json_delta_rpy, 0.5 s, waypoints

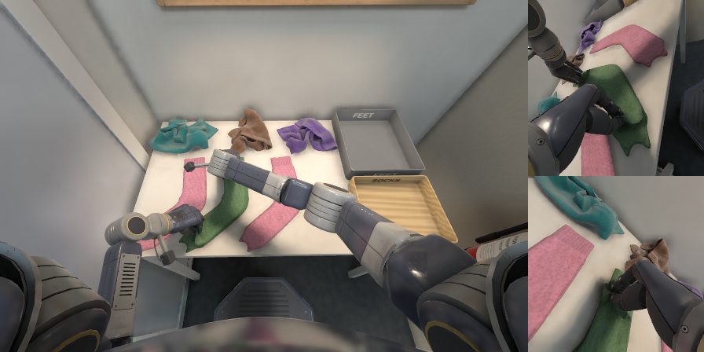R 551 142 822, 0 -1 -100, 99 11 0, 0, tips 15 39 125, 22 50 126, 5 49 125, -13 48 122, -27 50 110. L 322 220 823, 0 1 -100, -70 71 1, 0, tips 15 -38 125, 22 -51 126, 7 -50 126, -13 -47 122, -27 -49 109. Base. Head 0 58. Camera 102 1 1509, 53 0 -85, 0 -100 0

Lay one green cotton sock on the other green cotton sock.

{"right": {"position": {"x": 7.8, "y": 1.7, "z": -0.5}, "rotation": {"roll": 0.1, "pitch": 0.0, "yaw": 0.0}, "grip": 0.63, "thumb": {"thumb_x": -0.1, "thumb_y": -30.1, "thumb_z": -1.0}, "index": {"index_x": -1.4, "index_y": 34.0, "index_z": -0.2}, "middle": {"middle_x": -1.0, "middle_y": 35.3, "middle_z": -0.3}, "ring": {"ring_x": 0.3, "ring_y": 36.3, "ring_z": -0.6}, "little": {"little_x": -0.6, "little_y": 37.1, "little_z": -0.5}}, "left": {"position": {"x": -3.8, "y": 4.1, "z": -0.3}, "rotation": {"roll": 0.1, "pitch": 0.0, "yaw": 0.0}, "grip": 0.54, "thumb": {"thumb_x": -0.5, "thumb_y": 25.0, "thumb_z": -0.3}, "index": {"index_x": -1.2, "index_y": -29.5, "index_z": -0.8}, "middle": {"middle_x": -3.3, "middle_y": -30.4, "middle_z": -0.4}, "ring": {"ring_x": 0.3, "ring_y": -33.0, "ring_z": -0.1}, "little": {"little_x": -0.3, "little_y": -32.2, "little_z": -0.5}}}
